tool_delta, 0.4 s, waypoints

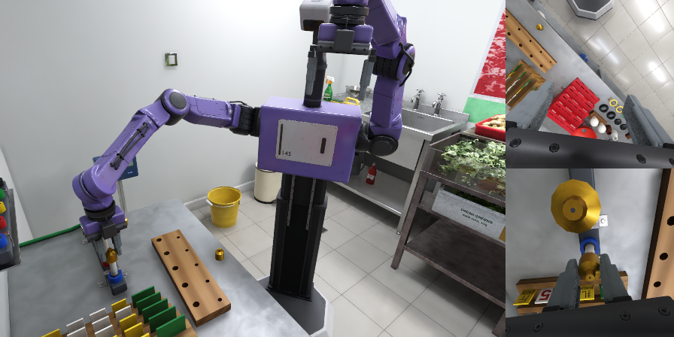R -357 573 617, 0 100 0, 75 0 66, 29. L 176 123 623, 0 100 0, 96 0 -28, 94. Base. Camera 704, 2 44 90, 100 -4 0

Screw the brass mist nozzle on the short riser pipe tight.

R499501500500500615490 L500500500 B500500500
